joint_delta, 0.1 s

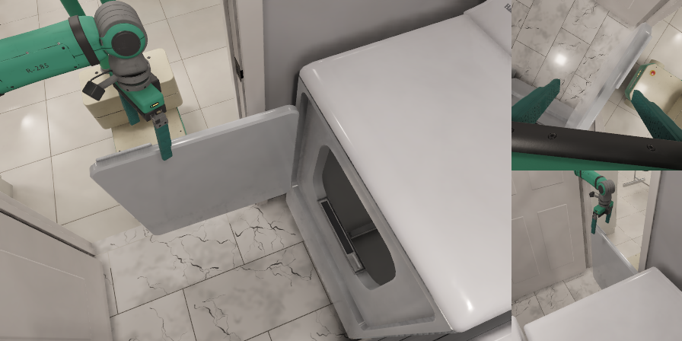R joints 36 89 -93 130 85 -98 163, 464 122 949, 6 -16 -98, -93 -37 0, 128. Camera 970 228 1588, -45 13 -88, 36 93 -4

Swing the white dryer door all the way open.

done
